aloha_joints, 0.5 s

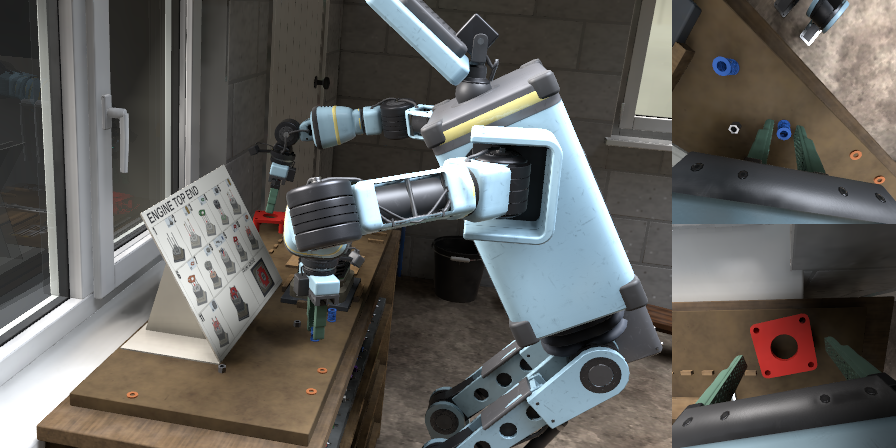R joints 117 48 -102 56 -82 67 -5, 654 -464 98, 18 4 -98, 21 -98 0, 108. L joints 118 47 -114 127 -107 71 -65, 376 191 48, -1 0 -100, -50 86 0, 29. Torso joints 362. Base. Camera 128 1473 665, 16 -94 -29, -98 -19 7
[2.051, 0.812, -1.984, 2.224, -1.876, 1.241, -1.143, 0.27, 2.050, 0.839, -1.788, 0.973, -1.437, 1.163, -0.089, 0.98, 0.362, 0.000, 0.000, 0.000]

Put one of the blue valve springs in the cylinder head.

[2.072, 0.816, -1.968, 2.242, -1.848, 1.260, -1.140, 0.00, 2.050, 0.839, -1.788, 0.975, -1.437, 1.163, -0.089, 0.99, 0.362, 0.000, 0.000, 0.000]
